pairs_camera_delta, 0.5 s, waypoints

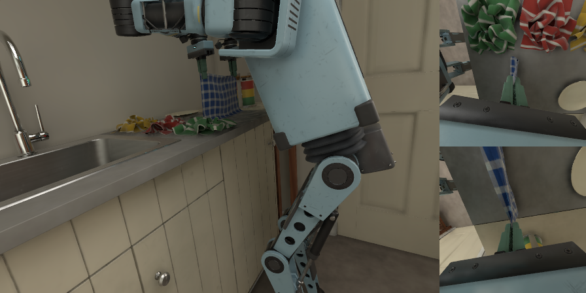R 69 -357 1133, 13 96 26, -85 -3 53, 3. L -65 -280 911, 11 96 26, -67 -12 73, 3. Base. Camera 1064, -12 -96 -26

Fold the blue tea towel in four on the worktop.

R: position x=-27 y=+33 z=+29 rotation rx=+0.1 ry=-0.1 rz=+0.1 grip=-3 | L: position x=-28 y=+33 z=+29 rotation rx=-0.4 ry=-4.5 rz=-1.3 grip=-3 | base forward=+0 left=+0 turn_left=+0.0
